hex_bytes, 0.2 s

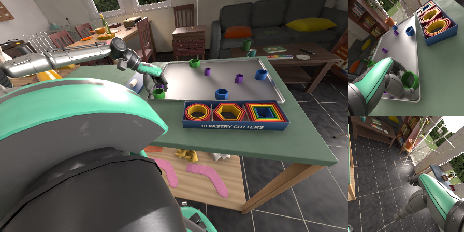R 469 -11 -87, 0 100 -1, 84 1 55, 96, tips 15 -12 123, 21 106 124, 4 106 125, -13 107 122, -28 104 102. L -118 315 490, 1 100 -2, -98 0 -20, 34, tips 15 -12 125, 15 -79 126, 6 -43 73, -10 -40 66, -21 -39 59. Base. Head 57 40. Camera 355, -10 70 70, 99 14 0

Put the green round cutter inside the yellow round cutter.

8008008008008008000008008008008008008008008008008008008008008008008017FE77C800800800D028017E07FF8008188008007FF7F38008007F2800800800800800800800800
